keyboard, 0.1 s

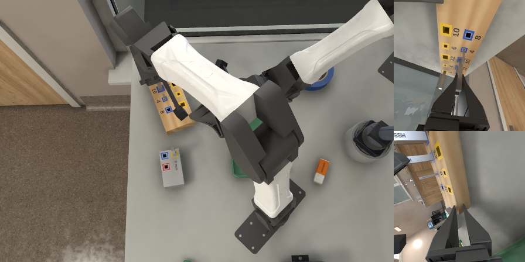R -15 777 277, -76 58 -29, 54 82 21, 17. L -106 725 352, -16 90 40, -93 0 -36, 9. Camera 812, -1 96 29, 100 1 0

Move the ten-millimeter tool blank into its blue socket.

R> x1 L> d2 f1 s1 z19
